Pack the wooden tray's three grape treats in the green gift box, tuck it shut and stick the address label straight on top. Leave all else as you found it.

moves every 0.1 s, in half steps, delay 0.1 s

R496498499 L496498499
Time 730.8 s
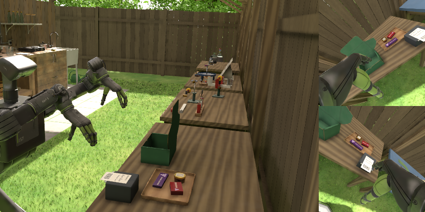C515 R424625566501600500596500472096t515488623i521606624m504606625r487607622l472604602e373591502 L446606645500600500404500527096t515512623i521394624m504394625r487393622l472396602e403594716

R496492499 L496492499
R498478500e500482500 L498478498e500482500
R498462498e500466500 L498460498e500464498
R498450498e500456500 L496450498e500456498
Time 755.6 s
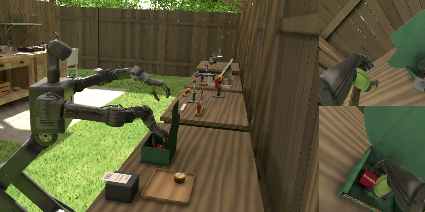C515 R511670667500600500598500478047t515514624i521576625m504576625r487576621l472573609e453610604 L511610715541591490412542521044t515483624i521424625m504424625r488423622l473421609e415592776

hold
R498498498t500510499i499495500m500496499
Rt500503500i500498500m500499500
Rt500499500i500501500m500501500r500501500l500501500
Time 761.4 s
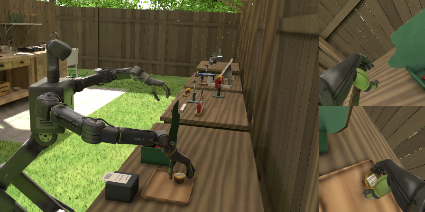C515 R532671584500600500595500533068t515505625i521588626m504587626r487587621l473588609e437612557 L511610714541591490412542521044t515483624i521424625m504424625r488423622l473421609e415592776

R498498502t500503500i500496500m500495500r500495500l500496500
Rt500503500i500496500m500495500r500495500l500495500
Rt500503500i500496500m500495500r500495500l500495500
Rt500504500i500495500m500495500r500495500l500495500
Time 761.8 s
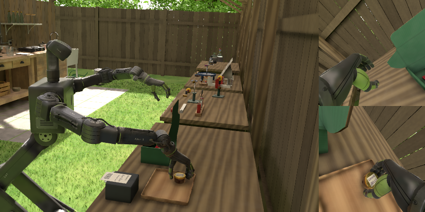C515 R532671584500600500595500533059t515508625i521583626m504581626r487581621l473581609e436612557 L511610714541591490412542521044t515483624i521424625m504424625r488423622l473421609e415592776

Rt500504500i500495500m500495500r500495500l500495500
Rt500504500i500495500m500495500r500495500l500495500
Rt500504500i500495500m500494500r500495500l500495500
Rt500505500i500494500m500499500r500495500l500495500
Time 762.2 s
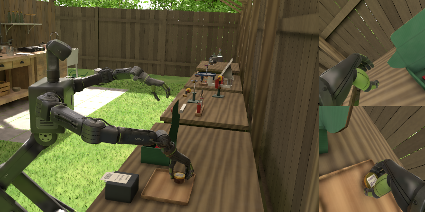C515 R532671584500600500595500533049t515512625i521577626m504576626r487575621l473575609e436612557 L511610714541591490412542521044t515483624i521424625m504424625r488423622l473421609e415592776

Rt500500499i500494500r500495500l500495500
Rt500501499i500499499m500498499r500496500l500498500
Rt500507499i500497499m500496499
Rt501514499i500495499m500495499
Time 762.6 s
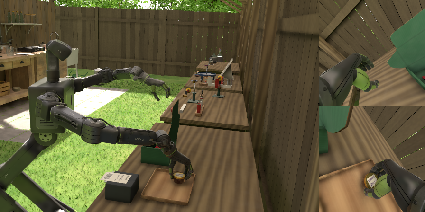C515 R532671584500600500595500533048t515512624i521574625m504575626r487569621l472570609e436612557 L511610714541591490412542521044t515483624i521424625m504424625r488423622l473421609e415592776

Rt501517498i500493499m500495499
R498480500
R498452500i499491498m500493498r500498500l500499500
R498420502
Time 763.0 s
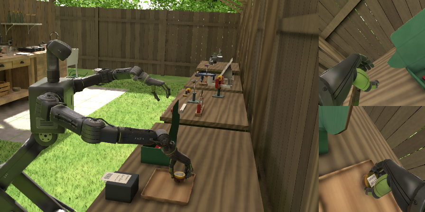C515 R532669584500600500595500533044t515515624i521574625m504575626r487569621l472570609e436611557 L511610714541591490412542521044t515483624i521424625m504424625r488423622l473421609e415592776

R493396505500502500500
R474396513500508500500t500515498e486448480 Le502500498
R447414523500514500500
R421444534498520502500
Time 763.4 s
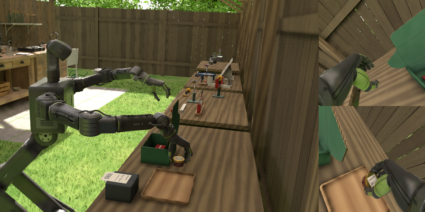C515 R528649586500600500596500529044t516515624i521573625m504574625r487568622l472569609e434603553 L511610714541591490412542521044t515483624i521424625m504424625r488423622l473421609e415592776

R404472542498526502500
R399492547500528500500
R398498553500528500500
R411498565500528502500
